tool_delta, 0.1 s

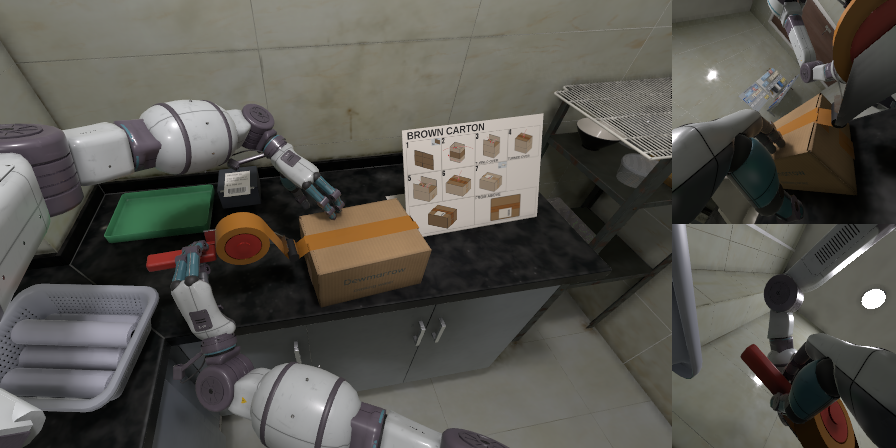R -285 536 428, -17 -1 98, -16 -99 -3, 14, tips 28 41 153, 28 78 154, 6 74 152. L -46 567 613, 40 91 -8, -68 36 64, 91, tips 21 -2 153, 30 -113 155, 5 -113 154. Base. Head 20 46. Camera 701, 0 72 70, 100 0 0

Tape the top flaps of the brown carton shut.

R505484500499500494487t485532486i501478492m501493497 L502504507497500501485t500500499i501510501m500500500 B500500500
